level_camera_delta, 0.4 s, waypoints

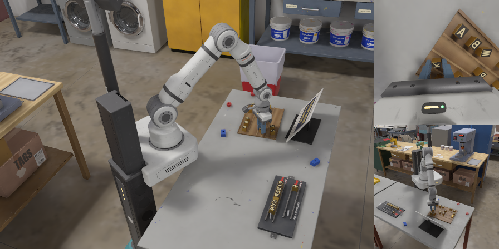R 268 1212 1487, 0 100 0, -33 0 94, 27. Base. Camera 1244, -5 61 79, 100 9 0

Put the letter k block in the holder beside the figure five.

R500500500500500500484 B500500500
